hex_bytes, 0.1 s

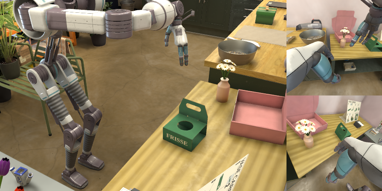R 209 696 1531, 15 97 18, 0 18 -98, 106, tips 21 -5 153, 30 121 155, 6 121 154. L 178 718 1747, -20 84 -50, -93 -1 37, 47, tips 21 -12 153, 21 -104 155, 9 -54 93. Base. Camera 918, -1 53 85, 100 2 0

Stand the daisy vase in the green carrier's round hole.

8A38918547BE8C17FD1BA8008008008008008008008008008008008008008008009B6800800800800800800800800800800800800
